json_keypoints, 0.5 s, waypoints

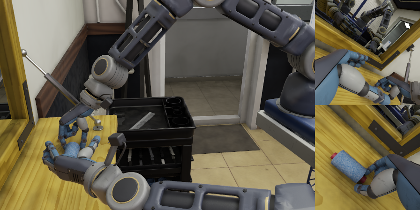R 859 -234 19, 4 21 -98, 98 -19 0, 16, tips 12 20 105, 13 60 106, 5 38 55, -8 35 49. L 865 -89 110, -14 -99 2, -99 14 7, 81, tips 12 10 103, 18 -89 104, 4 -89 105, -11 -90 102. Camera 876 499 457, -29 -86 -42, -95 32 0
{"right": {"points": [854.2, -259.3, 136.3, 841.6, -230.4, 19.1, 877.0, -237.2, 19.2], "thumb": [12.4, 20.2, 104.5], "index": [12.7, 60.1, 105.6], "middle": [5.4, 37.7, 54.5], "ring": [-8.4, 34.9, 48.9]}, "left": {"points": [881.8, 30.0, 107.4, 815.4, -81.6, 114.0, 914.7, -95.9, 106.8], "thumb": [12.3, 10.3, 103.2], "index": [17.8, -88.6, 104.4], "middle": [3.5, -89.2, 105.5], "ring": [-10.6, -90.0, 102.2]}}

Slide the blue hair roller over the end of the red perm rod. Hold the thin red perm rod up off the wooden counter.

{"right": {"points": [852.8, -266.9, 154.8, 835.5, -237.1, 37.6, 880.2, -245.5, 37.7], "thumb": [12.4, 12.7, 104.5], "index": [12.7, 66.0, 105.6], "middle": [5.4, 36.6, 61.8], "ring": [-8.4, 33.8, 55.2]}, "left": {"points": [881.8, 30.2, 107.4, 815.4, -81.5, 114.0, 914.7, -95.7, 106.7], "thumb": [12.4, 10.6, 103.7], "index": [17.7, -88.9, 104.6], "middle": [3.6, -89.4, 105.4], "ring": [-10.5, -89.7, 101.7]}}
